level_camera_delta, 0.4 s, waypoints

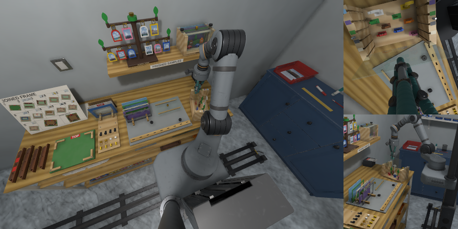R 184 624 602, 1 100 0, 54 0 -84, 8. Camera 863, 0 84 54, 100 0 0

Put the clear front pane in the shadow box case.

R500556500500500500493
